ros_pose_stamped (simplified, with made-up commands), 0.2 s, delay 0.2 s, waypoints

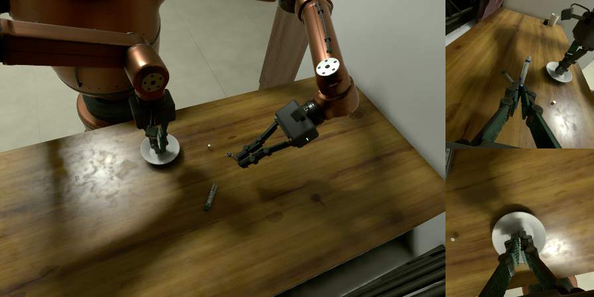R 547 63 783, 0 0 -100, 0 -100 0, 4. L 699 246 847, 0 -82 -57, -100 0 0, 8. Camera 1020 -5 1447, -50 29 -82, 39 92 9
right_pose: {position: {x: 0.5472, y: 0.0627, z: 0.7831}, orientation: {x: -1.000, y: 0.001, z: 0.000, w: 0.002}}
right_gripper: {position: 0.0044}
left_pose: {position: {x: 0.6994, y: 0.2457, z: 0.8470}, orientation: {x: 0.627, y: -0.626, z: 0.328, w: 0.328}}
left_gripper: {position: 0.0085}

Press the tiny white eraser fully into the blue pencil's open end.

right_pose: {position: {x: 0.5544, y: 0.0680, z: 0.8163}, orientation: {x: -1.000, y: 0.000, z: 0.000, w: 0.000}}
right_gripper: {position: 0.0000}
left_pose: {position: {x: 0.6996, y: 0.2460, z: 0.8468}, orientation: {x: 0.627, y: -0.626, z: 0.328, w: 0.328}}
left_gripper: {position: 0.0004}
